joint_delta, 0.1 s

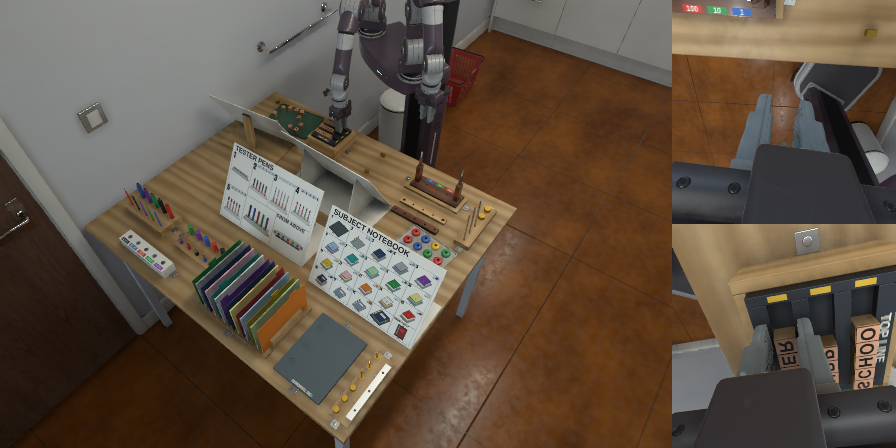R joints -47 45 27 77 1 30 -71, 363 136 84, 0 1 -100, 89 46 0, 25. L joints 72 -2 19 129 -1 34 -50, 138 431 269, -1 0 -100, 35 -94 -1, 23. Torso joints 794. Base. Camera 1013 1646 1420, -24 -59 -77, -91 41 -3

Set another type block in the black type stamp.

R500471496517500516500509 L500500500500500500500500 B500500500
